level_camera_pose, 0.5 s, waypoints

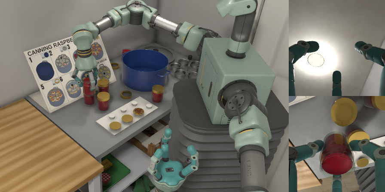R -207 775 1149, 6 100 -1, 100 -6 -1, 52, tips 0 -33 146, 28 16 146, -30 18 146. L 100 532 537, 0 -100 0, -19 0 98, 71, tips 0 44 146, 38 -22 146, -38 -22 146. Base. Camera 926, 3 58 81, 100 -6 0
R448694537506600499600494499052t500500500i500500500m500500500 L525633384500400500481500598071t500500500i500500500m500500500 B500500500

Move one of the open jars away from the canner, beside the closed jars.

R445714530507600499600493497037t500515495i482489492m520488492 Li500499500
